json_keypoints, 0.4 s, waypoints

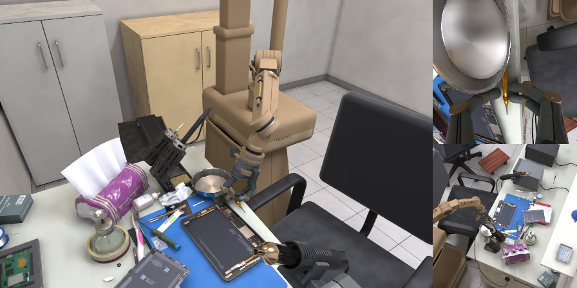R 385 -320 754, -1 -33 -94, 7 94 -33, 10, tips 0 -13 108, 10 11 109, -10 11 109. Camera 892 -659 1337, -73 40 -55, 49 87 0
{"arm": {"points": [386.1, -280.6, 866.7, 383.8, -334.3, 758.4, 385.9, -306.5, 748.6], "thumb": [0.0, -12.6, 108.0], "index": [9.7, 11.3, 108.8], "middle": [-9.7, 11.4, 108.8]}}

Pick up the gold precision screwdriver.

{"arm": {"points": [386.7, -280.9, 865.2, 384.8, -330.3, 755.4, 386.2, -311.3, 748.6], "thumb": [0.0, -8.8, 108.2], "index": [9.7, 8.4, 109.7], "middle": [-9.7, 3.3, 108.8]}}
